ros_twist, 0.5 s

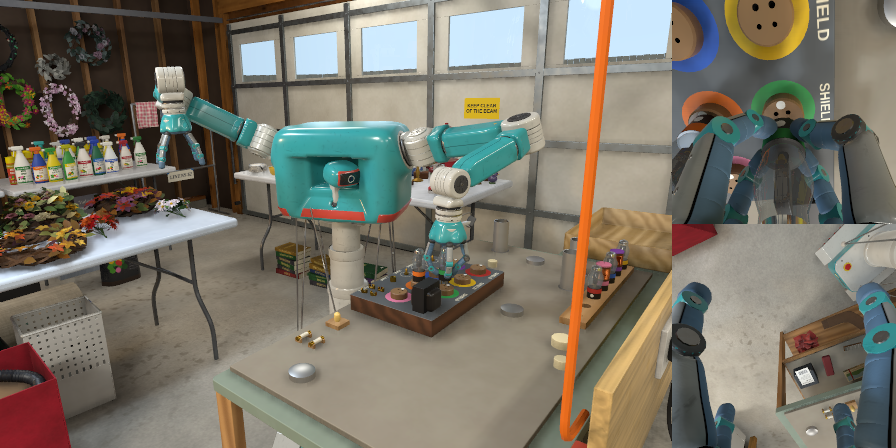R 438 -310 364, 0 0 -100, 0 100 0, 126, tips 0 -73 123, 72 0 123, 0 72 123, -72 0 123. L 415 420 112, 2 -1 -100, -29 96 -2, 23, tips 0 16 121, 16 0 121, 0 -21 121, -20 0 122. Base. Camera 1529 613 546, -89 -38 -27, -38 92 -4

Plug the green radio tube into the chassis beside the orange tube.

right_twist: {linear: {x: 0.000, y: 0.000, z: 0.000}, angular: {x: 0.00, y: 0.00, z: 0.00}}
right_gripper: {position: 0.126}
right_thumb: {thumb_x: 0.000, thumb_y: 0.000, thumb_z: 0.000}
right_index: {index_x: 0.000, index_y: 0.000, index_z: 0.000}
right_middle: {middle_x: 0.000, middle_y: 0.000, middle_z: 0.000}
right_ring: {ring_x: 0.000, ring_y: 0.000, ring_z: 0.000}
left_twist: {linear: {x: -0.001, y: 0.000, z: -0.019}, angular: {x: -0.01, y: -0.02, z: -0.02}}
left_gripper: {position: 0.009}
left_thumb: {thumb_x: 0.000, thumb_y: 0.000, thumb_z: 0.000}
left_index: {index_x: 0.000, index_y: 0.000, index_z: 0.002}
left_middle: {middle_x: 0.000, middle_y: 0.002, middle_z: 0.000}
left_ring: {ring_x: 0.000, ring_y: 0.000, ring_z: 0.000}
cmd_vel: {linear: {x: 0.000, y: 0.000}, angular: {z: 0.000}}
